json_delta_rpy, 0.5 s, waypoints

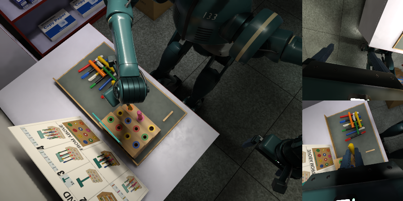R 491 -11 216, -6 -53 -85, -100 10 1, 13. L 338 474 188, 0 0 -100, 0 -100 0, 110. Base. Camera 598 268 824, -24 -25 -94, -70 72 -2

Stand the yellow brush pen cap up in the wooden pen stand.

{"right": {"position": {"x": 30.0, "y": 50.4, "z": 18.2}, "rotation": {"roll": -18.1, "pitch": 1.0, "yaw": 52.5}, "grip": 0.00}, "left": {"position": {"x": -0.2, "y": -0.3, "z": 0.1}}, "base": {"forward": -0.1, "left": -0.1, "turn_left": 0.0}}
